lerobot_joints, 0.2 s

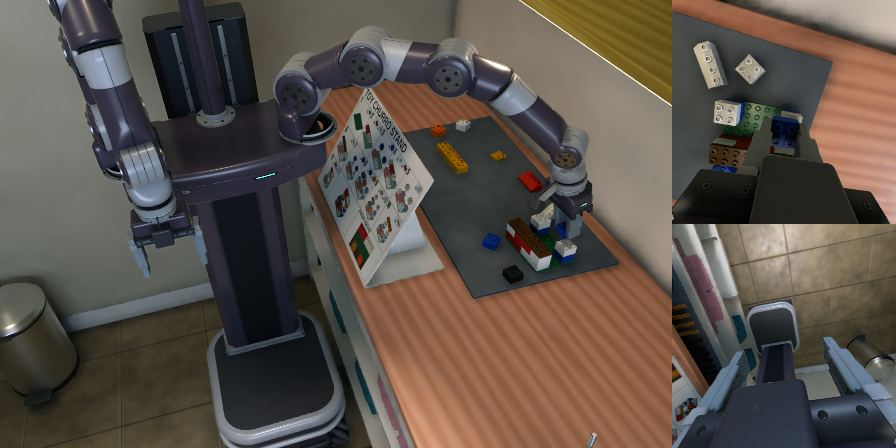R joints -11 3 25 125 0 27 11, 323 -135 224, 0 0 -100, 0 -100 0, 94. L joints 56 62 17 49 -11 42 46, 361 682 97, -1 22 -98, 100 7 0, 30. Torso joints 827. Base. Camera 1152 -14 975, -73 17 -66, 27 96 -6
{"right_j1.pos": -11.4, "right_j2.pos": 3.0, "right_j3.pos": 24.9, "right_j4.pos": 125.1, "right_j5.pos": 0.0, "right_j6.pos": 26.9, "right_j7.pos": 11.3, "right_grip.pos": 100, "left_j1.pos": 55.7, "left_j2.pos": 62.5, "left_j3.pos": 17.2, "left_j4.pos": 48.7, "left_j5.pos": -11.4, "left_j6.pos": 42.1, "left_j7.pos": 45.9, "left_grip.pos": 32, "t1.pos": 827.3, "forward.pos": 0.0, "left.pos": 0.0, "turn_left.pos": 0.0}

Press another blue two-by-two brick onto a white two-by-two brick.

{"right_j1.pos": -11.4, "right_j2.pos": 2.9, "right_j3.pos": 24.9, "right_j4.pos": 125.2, "right_j5.pos": 0.0, "right_j6.pos": 26.9, "right_j7.pos": 11.4, "right_grip.pos": 100, "left_j1.pos": 54.5, "left_j2.pos": 64.7, "left_j3.pos": 15.9, "left_j4.pos": 46.5, "left_j5.pos": -10.9, "left_j6.pos": 43.0, "left_j7.pos": 46.2, "left_grip.pos": 0, "t1.pos": 827.3, "forward.pos": 0.0, "left.pos": -0.1, "turn_left.pos": 0.0}
